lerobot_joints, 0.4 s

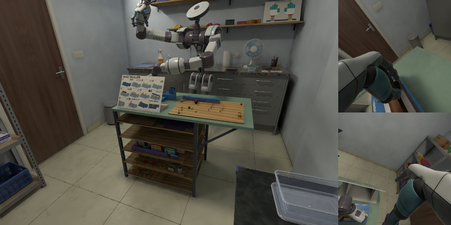R joints 113 47 -57 104 -104 106 -131, 650 -221 1495, 0 0 -100, 100 0 0, 119, tips 21 -14 152, 30 130 154, 6 130 155. L joints 82 20 -90 87 84 -41 -21, 647 -189 913, 3 -9 -100, -13 99 -10, 25, tips 21 -35 153, 34 -81 155, 9 -81 155. Torso joints 544. Base. Camera 1834 1043 1395, -70 -58 -41, -63 78 -4
{"right_j1.pos": 113.2, "right_j2.pos": 47.3, "right_j3.pos": -56.9, "right_j4.pos": 103.9, "right_j5.pos": -104.4, "right_j6.pos": 106.3, "right_j7.pos": -130.6, "right_grip.pos": 100, "right_thumb_x.pos": 21.3, "right_thumb_y.pos": -13.6, "right_thumb_z.pos": 151.9, "right_index_x.pos": 30.0, "right_index_y.pos": 129.6, "right_index_z.pos": 153.6, "right_middle_x.pos": 5.7, "right_middle_y.pos": 130.3, "right_middle_z.pos": 154.5, "left_j1.pos": 81.9, "left_j2.pos": 20.1, "left_j3.pos": -90.0, "left_j4.pos": 87.4, "left_j5.pos": 84.1, "left_j6.pos": -41.1, "left_j7.pos": -20.8, "left_grip.pos": 21, "left_thumb_x.pos": 21.2, "left_thumb_y.pos": -35.2, "left_thumb_z.pos": 153.5, "left_index_x.pos": 33.8, "left_index_y.pos": -80.6, "left_index_z.pos": 155.0, "left_middle_x.pos": 8.8, "left_middle_y.pos": -80.9, "left_middle_z.pos": 155.1, "t1.pos": 544.2, "forward.pos": 0.0, "left.pos": 0.0, "turn_left.pos": 0.0}

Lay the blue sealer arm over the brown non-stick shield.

{"right_j1.pos": 113.1, "right_j2.pos": 47.3, "right_j3.pos": -56.9, "right_j4.pos": 103.9, "right_j5.pos": -104.4, "right_j6.pos": 106.3, "right_j7.pos": -130.6, "right_grip.pos": 100, "right_thumb_x.pos": 21.2, "right_thumb_y.pos": -13.5, "right_thumb_z.pos": 151.9, "right_index_x.pos": 30.0, "right_index_y.pos": 129.5, "right_index_z.pos": 153.6, "right_middle_x.pos": 5.7, "right_middle_y.pos": 130.2, "right_middle_z.pos": 154.5, "left_j1.pos": 81.9, "left_j2.pos": 20.0, "left_j3.pos": -90.0, "left_j4.pos": 87.3, "left_j5.pos": 84.2, "left_j6.pos": -41.1, "left_j7.pos": -20.8, "left_grip.pos": 42, "left_thumb_x.pos": 21.1, "left_thumb_y.pos": -21.8, "left_thumb_z.pos": 153.5, "left_index_x.pos": 33.8, "left_index_y.pos": -94.1, "left_index_z.pos": 155.0, "left_middle_x.pos": 8.8, "left_middle_y.pos": -93.5, "left_middle_z.pos": 155.1, "t1.pos": 544.2, "forward.pos": 0.0, "left.pos": 0.0, "turn_left.pos": 0.0}
